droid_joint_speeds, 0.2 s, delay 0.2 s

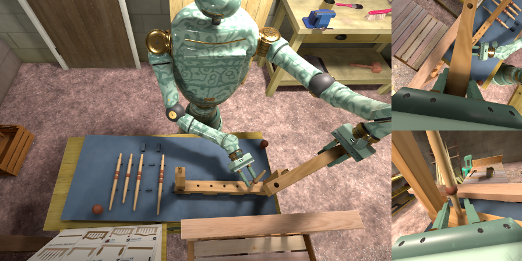R joints 48 -6 -72 62 -25 -44 93, 595 151 122, 87 42 -24, 43 -90 -1, 34. L joints 93 32 -36 48 132 -147 4, 611 328 413, 15 -39 -91, -93 -36 0, 37. Torso joints 367. Base. Camera 859 -162 1064, -50 7 -86, 7 100 4

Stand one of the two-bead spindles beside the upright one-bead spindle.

[-0.12, 0.61, 0.17, 1.07, 1.27, -0.83, -0.41, 0.69, 0.00, 0.00, 0.01, -0.02, -0.01, 0.00, -0.01, 1.00, 0.000, 0.000, 0.000, 0.00]
